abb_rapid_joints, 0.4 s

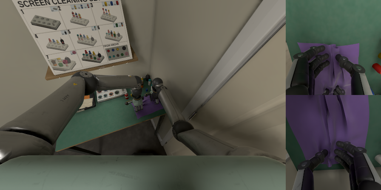R joints 29 -6 -12 59 -5 -88 -1, 611 -103 18, 0 0 -100, 94 34 0, 15, tips 0 -23 145, 23 16 146, 0 9 147, -23 9 147. L joints 74 5 -115 62 -60 -2 -10, 545 46 19, 0 1 -100, 94 34 0, 16, tips 0 14 145, 23 -30 147, 0 -19 147, -23 -17 147. Torso joints 867. Base. Head 0 54. Camera 127 0 784, 58 0 -81, 0 -100 0
T_ROB_R: MoveAbsJ [28.6,-6.3,-11.8,59.1,-5.1,-88.2,-1.5], vmax, fine, tool0;
T_ROB_R: g_MoveTo 14.9;
T_ROB_R: Set_thumb [0.0,-23.4,145.1];
T_ROB_R: Set_index [23.0,15.9,146.4];
T_ROB_R: Set_middle [0.0,9.2,146.7];
T_ROB_R: Set_ring [-23.0,9.0,146.6];
T_ROB_L: MoveAbsJ [74.3,5.2,-115.3,62.0,-60.0,-2.3,-10.3], vmax, fine, tool0;
T_ROB_L: g_MoveTo 16.2;
T_ROB_L: Set_thumb [0.0,14.5,145.0];
T_ROB_L: Set_index [23.0,-30.3,146.8];
T_ROB_L: Set_middle [0.0,-19.5,147.4];
T_ROB_L: Set_ring [-23.0,-16.7,146.6];
Set_torso [867.2];
Set_base [0.0,0.0,0.0];
Set_head [0.1,54.3];

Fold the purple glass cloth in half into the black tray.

T_ROB_R: MoveAbsJ [28.5,-6.2,-11.8,59.0,-5.1,-87.8,-1.5], vmax, fine, tool0;
T_ROB_R: g_MoveTo 0.0;
T_ROB_R: Set_thumb [0.0,-21.7,144.3];
T_ROB_R: Set_index [23.0,8.3,146.5];
T_ROB_R: Set_middle [0.0,2.0,146.8];
T_ROB_R: Set_ring [-23.0,1.4,146.8];
T_ROB_L: MoveAbsJ [74.2,5.2,-115.5,61.9,-59.6,-2.6,-10.4], vmax, fine, tool0;
T_ROB_L: g_MoveTo 8.2;
T_ROB_L: Set_thumb [0.0,6.9,145.0];
T_ROB_L: Set_index [23.0,-30.3,147.1];
T_ROB_L: Set_middle [0.0,-18.7,147.0];
T_ROB_L: Set_ring [-23.0,-9.0,146.6];
Set_base [0.1,-0.1,0.0];
